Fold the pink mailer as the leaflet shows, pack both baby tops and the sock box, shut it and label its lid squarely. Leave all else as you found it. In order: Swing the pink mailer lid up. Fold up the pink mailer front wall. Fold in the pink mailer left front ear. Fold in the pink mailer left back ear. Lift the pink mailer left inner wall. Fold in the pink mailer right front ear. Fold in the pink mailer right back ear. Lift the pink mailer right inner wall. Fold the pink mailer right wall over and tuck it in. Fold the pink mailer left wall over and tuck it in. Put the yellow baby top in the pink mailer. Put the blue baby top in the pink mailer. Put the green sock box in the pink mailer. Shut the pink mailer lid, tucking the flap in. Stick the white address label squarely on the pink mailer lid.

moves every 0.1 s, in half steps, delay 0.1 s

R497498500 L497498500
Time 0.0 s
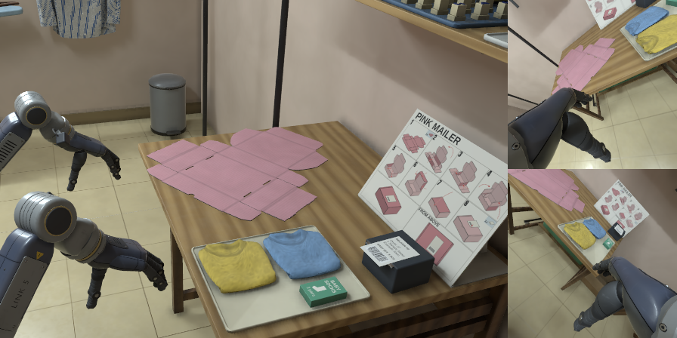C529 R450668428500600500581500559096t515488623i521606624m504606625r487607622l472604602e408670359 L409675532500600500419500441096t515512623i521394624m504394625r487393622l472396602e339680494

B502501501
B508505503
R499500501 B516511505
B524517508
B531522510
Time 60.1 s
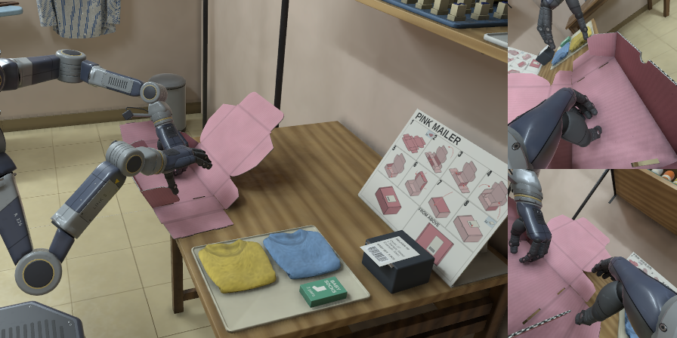C529 R465680551531589533560455566087t515496625i521598625m504598625r488599622l473598606e394694467 L445703600500600500440500580022t515471624i521434625m505434625r487434621l472432609e361643652

R502486475475494523500e569436478
R501486476475496523500e563436486
R502488477475496523500
R502488477473494522500 Lt500503501
R501488479473494522500
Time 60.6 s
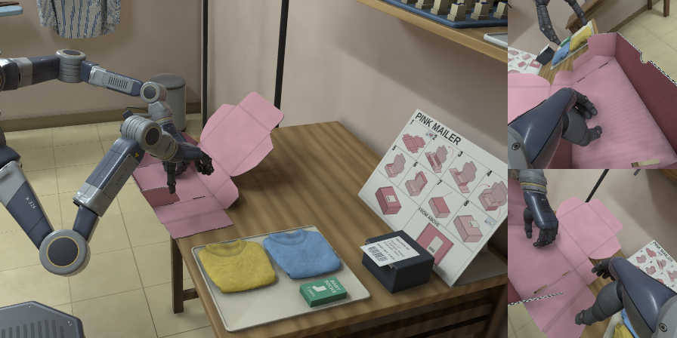C529 R465677543509599511563486576087t515496625i521598625m504598625r488599622l473598606e412677463 L445703600500600500440500580022t515471624i521435625m504434625r487434621l472432609e361643652

R528494491476498522500
R568502507478504520500
R589508517478506520500
R594510521476508519500
R587510520479508516500
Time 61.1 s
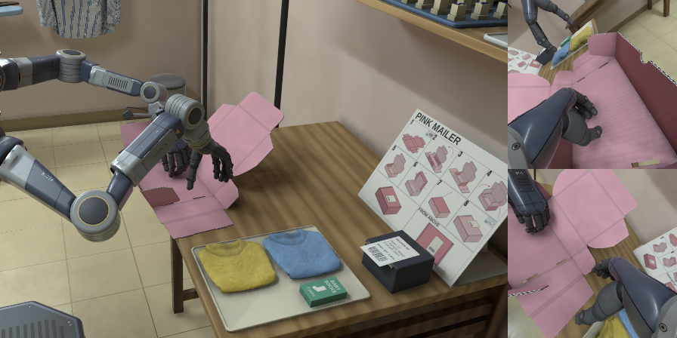C529 R479677543488599488564517575087t515496625i521598625m504598625r488599622l473598606e426660472 L445703600500600500440500580022t515471625i521434625m504434625r487434621l472432609e361643652

R574508516482506513500
R565508513485504510500 Lt499504500
R555524515490504507500
R540558519494502503500
R517584522e496516533 Lt499503501
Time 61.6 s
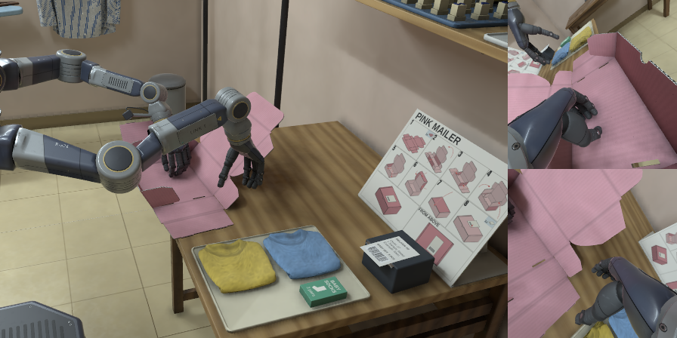C529 R496682547475594475564535569087t515496625i521598625m504598625r488599622l473598606e434643494 L445703600500600500440500580022t515472624i521435625m504434625r487434621l472432609e361643652

R489592520
R465572513
R449528506500496497500
R442488500501492499500
R438468492503490497500
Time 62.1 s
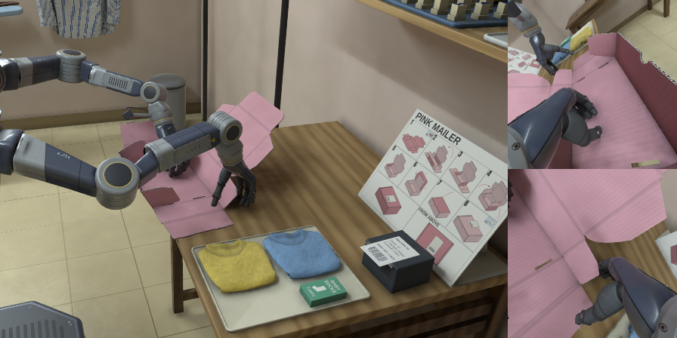C529 R491698551477594474563535569087t515496625i521598625m504598625r488599622l473598606e432653493 L445703600500600500440500580022t515472624i521435625m504434625r487434621l472432609e361643652

R433464497506486497500 Lt499504501
R431470511507484496500
R435478526508482494500i501500500
R441486543508482494500e494512494
R449494556510484496500
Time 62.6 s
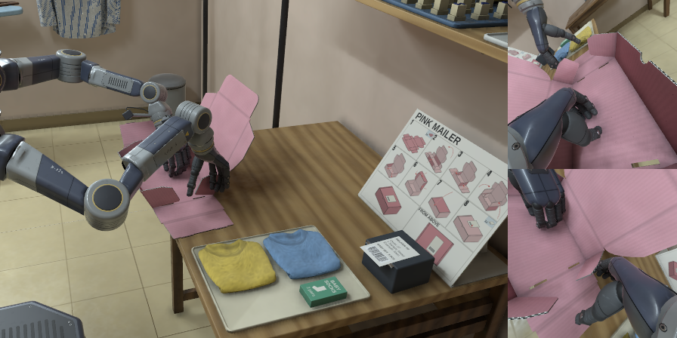C529 R472690554486596478554527580087t515496625i521598625m504598625r488599622l473598606e429660483 L445703600500600500440500580022t515472624i521435625m504434625r487434621l472432609e361643652

R457502564508490497500i501500500
R477504536506496497500
R508506469
R527502415
R529494395e483504437
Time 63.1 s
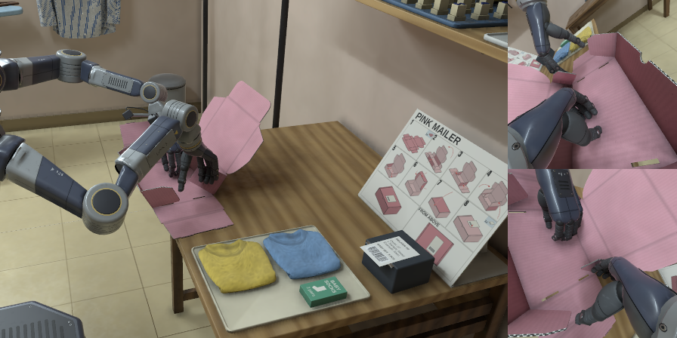C529 R467690558490598482550521584087t515496625i521598625m504598625r488599622l473598606e428663483 L445703600500600500440500580022t515471624i521434626m504434625r487434621l472432609e361643652

R520490416
R509494459
hold
Ri499500500
hold
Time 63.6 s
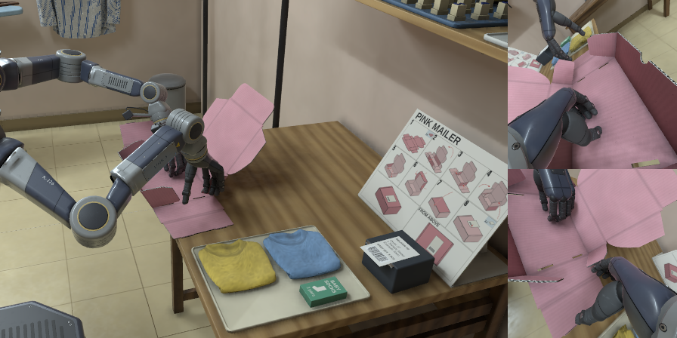C529 R471689544490598482550521584087t515496625i522598625m504598625r488599622l473598606e425664472 L445703600500600500440500580022t515472625i521434626m504434625r487434621l472432609e361643652

hold
R518504495501514499500
R538510492504526496500 Lt500505500
R545514494504532496500
R545514494504532496500 Li501498500
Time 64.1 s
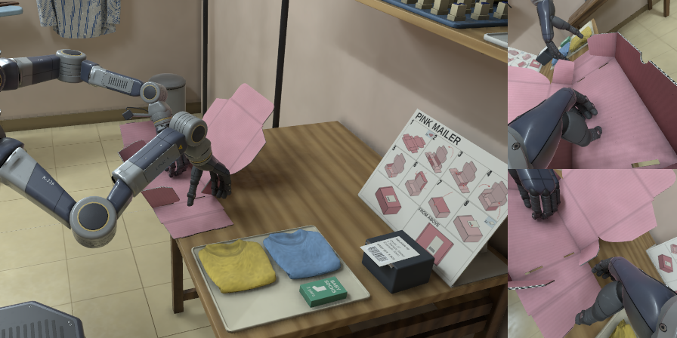C529 R477690543489598485561518577087t515496625i521598625m504598625r488599622l473598606e424665473 L445703600500600500440500580023t515472624i521435625m504434625r487434621l472432609e361643652

R540516494506528494500 Lt500504501
R530520495504522496500 Lt500497500i500501500m500501500
R515528496503512497500 Lt501488497i499506498m501503499
R504536499 Lt502480494i499511497m501505498
R500538500e491514497 Lt502480494i499511497m500505498
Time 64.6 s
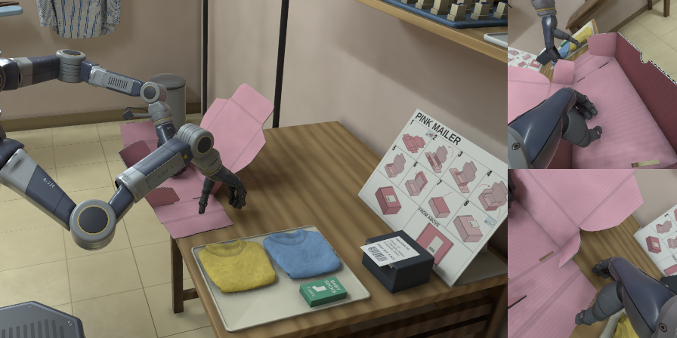C529 R485697542489599491575514565087t515496625i521598625m504598625r488599622l473598606e423667474 L445704600500600500440500580018t515470623i521437624m504436624r487434621l472432609e361643652

R497536500 Lt501489497i500504499m500502500
R487522493 Lt498516505i501490503m500494503
R476504490 Li501487504m500492503
R470500488 Li501486504m499491504
R473500488 Lt499511503i501488503m499493503
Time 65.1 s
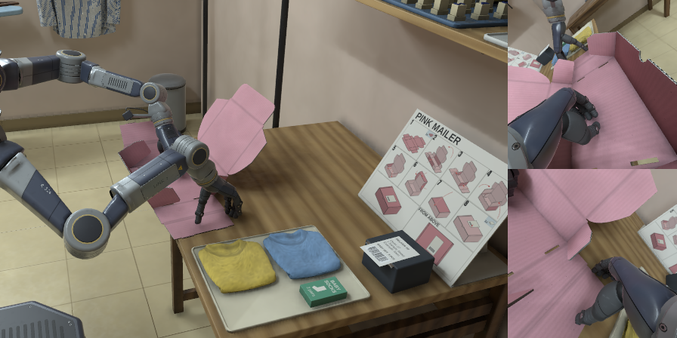C529 R482703541490599491575513565088t515496625i520599625m504598625r488599622l473598606e420671472 L445704600501600499440501580012t515465623i521439624m504436624r487434621l472432609e361644652

R474502486i501499500 Lt500510502i500489502m500494502
R474500489
R486486495i501498501 Lt499508501
R496468501m501495501 Lt499507501
R494452500e517474497
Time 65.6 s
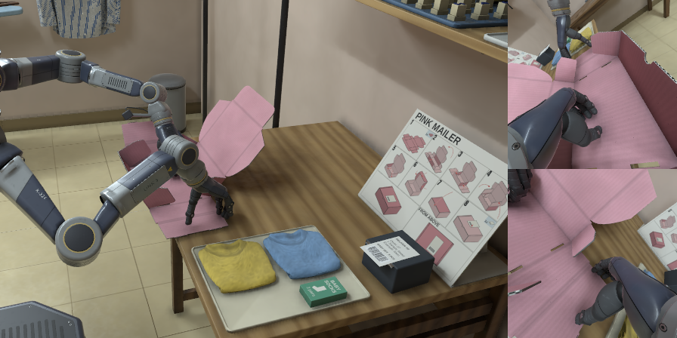C529 R477701538490599491575513565089t515496625i521598626m503601625r488599622l473598606e417674468 L445703600500600499440501580024t516472624i521432626m504433626r487434621l472432609e361643652

R484446493e513474490
R471442486m500501500e507480484 Li500496501m499498501
R466442484 Li500497501
R477464489
R491490497 Li500497501m500499501
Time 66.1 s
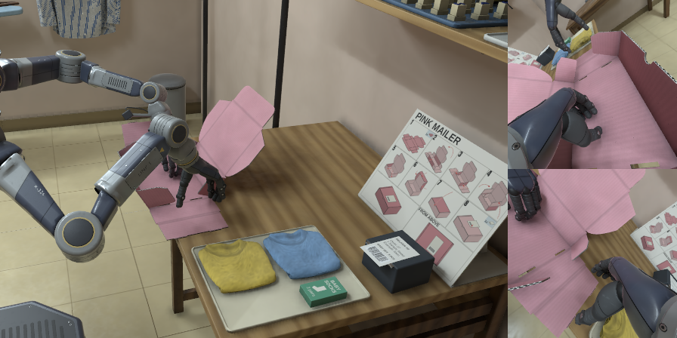C529 R472687535490599491575513565087t515496625i521598626m504598626r488599622l473598606e420669465 L445703600500600499440501580025t515472624i521432626m504433626r487434621l472432609e361644652

Lt499505501i500498501
R500500500
R499500499500498500500t500503500i500498500m500497500r500497500l500496502 Lt498504501i500498501m500499501
R493500493508488497500t500510500i500490500m500490500r500489500l500495502
R484502488517478494500t500510501i499497501m500498500r500495500l500498501 Li500498500m500499500
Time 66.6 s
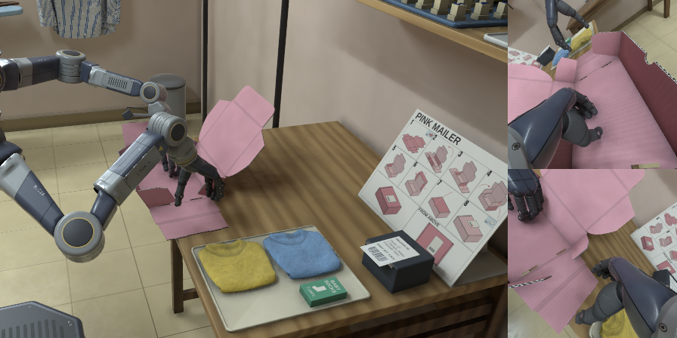C529 R470686535490599491574513566083t516498625i521596626m504596626r488597622l473595607e419668465 L445703600500600499440501580025t515473625i521433626m504433626r487434621l472432609e361644652

R483502483520474491500t499500499i500501499m500499499l500498501 Lt498503501
R483502483521472490500t499501499i500500499m500496499r500497500l500497501 Li500499500m500499500
R484504485522472491500i500495499m500495500 Lm500501500
R484504485521472493500t500503500i500496500
R483504483520472491500t501509500i500496500m500498500 Lt498503500i500501500
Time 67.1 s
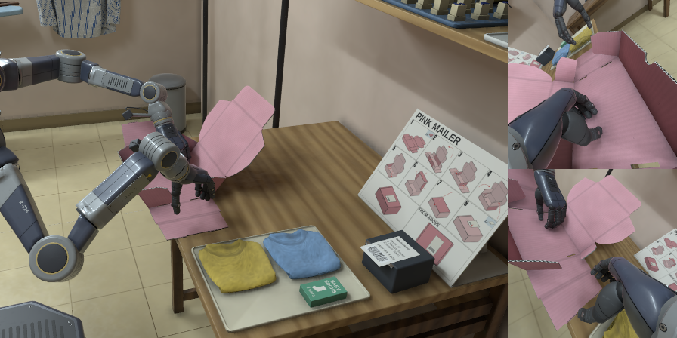C529 R466687531498599510555493583070t515505624i521590625m504589625r488589622l473590609e409678459 L445703600500600500440500580025t515473625i521433626m504433626r487434621l472432609e361643652

R483504483520472491500t500501500i500499500m500499500
R484504485521472493500
R484504485521472493500
R483504483520472491500e477514498 Lt498502500i500501499m500500499
R484504485520472491500e482510496 Lt498501500
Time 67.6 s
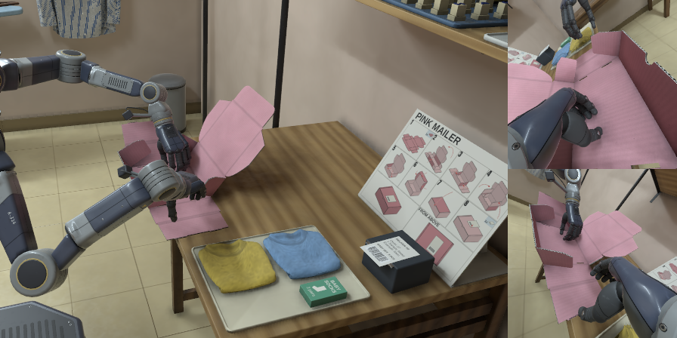C529 R462687527501596530529472591067t515506624i521588626m504588625r488589622l473590609e399685457 L445703599500600499440501580025t515473625i521433626m504434626r487434621l472432609e361643652

R484504485520474491500
R484504485520474491500 Li500501500
R486506483520472491500
R487510485521472493500
R488528486524476495500 Lt497501501
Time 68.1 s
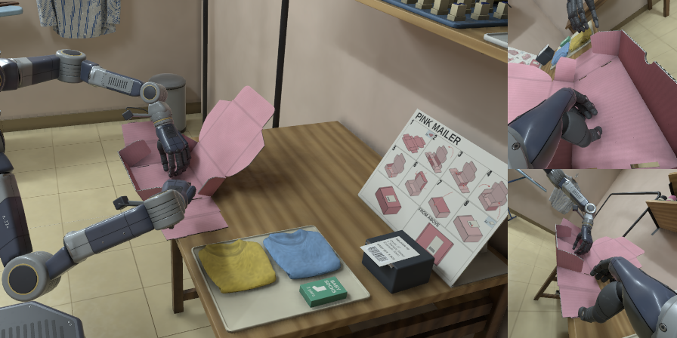C529 R458689522499588548502452588067t515506624i521588626m504588625r488588622l473590609e395688458 L445703600500600500440500580023t515473624i521434625m504434625r487434621l472432609e361643652

R493550487527480498500
R497572486530484501500
R498580490528486502500
R493552507517492503500
R488516524
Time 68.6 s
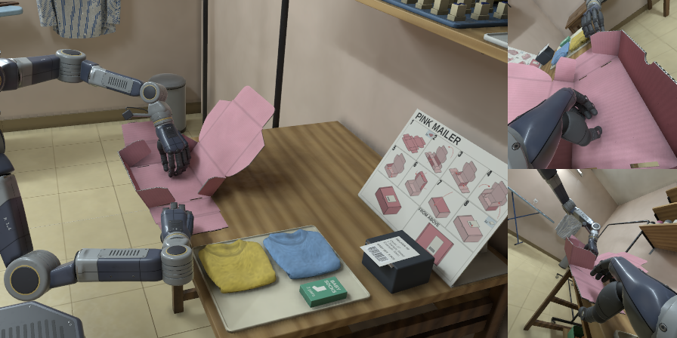C529 R456704520490572568489431572067t515506624i521588626m504588625r488588622l473590609e393692463 L445703600500600500440500580022t515472625i521435625m504434625r487434621l472432609e361643652

R486498531e492506503
R486496529
R492498517500500500500
Lt497502500m500500501
hold
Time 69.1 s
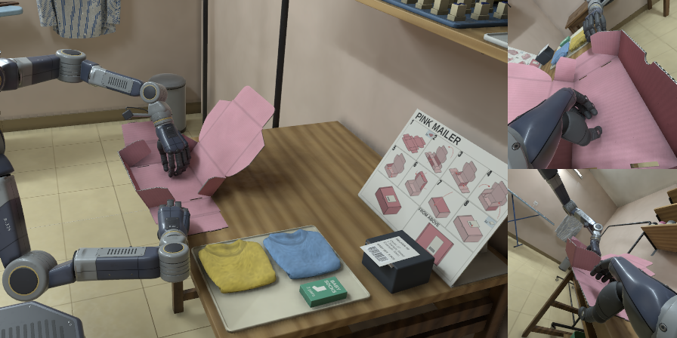C529 R453704526489572568489431571067t515506624i521588626m504588625r488588622l473590609e391694465 L445703600500600500440500580022t515472625i521435625m504434625r487434621l472432609e361643652

hold
R497458509496500499500
R495418517493500499500
R491408530
R485416544
R481428560500500500500e518490501
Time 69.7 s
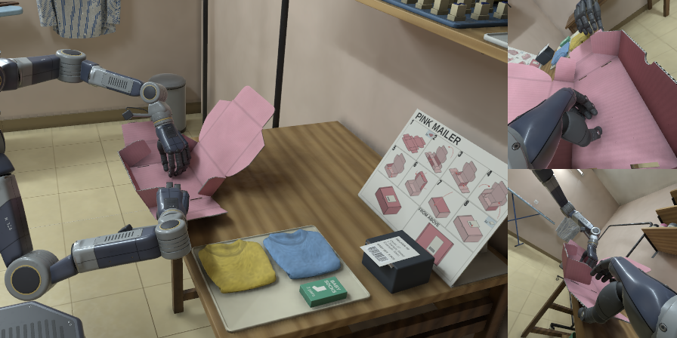C529 R453691529490574566488433574069t515505624i521588626m504588625r488588622l473590609e393693464 L445703600500600500440500580023t515472624i521435625m504435625r487434621l472432609e361643652

R476442574
R473460582497500500500 Lt497501500
R472476590496500499500t501504501
R472490595496500499500
R476500582e512500522 Lt497500500m501499500
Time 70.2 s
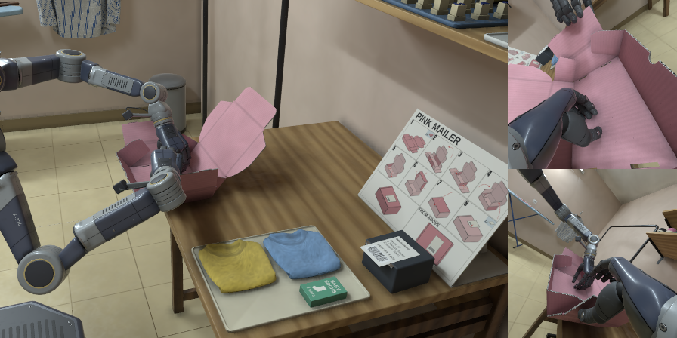C529 R446677549490576564488435575070t514503624i521588626m504588625r488588622l473590609e398691467 L445703600500600500440500580023t515473624i521435625m504435625r487434621l472432609e361643652

R499502513t501504500e501500499
R522500437503500500500e493498479
R534498402506500500500t500502500e491494472
R534496399506500500500e495488470
R534496402 Li500499501m499500500
